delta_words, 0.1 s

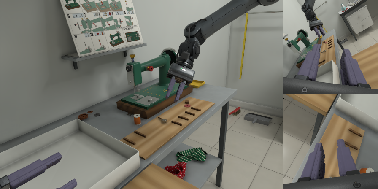R 94 289 694, -42 70 -58, -90 -40 18, 25. L -147 223 249, 68 0 73, 53 69 -49, 38. Base. Camera 449, -3 36 93, 100 7 0

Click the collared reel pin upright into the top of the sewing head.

R left 6 down 10 away 17 tipaway 7 ccw 5 tipright 2 L right 0 B500500500
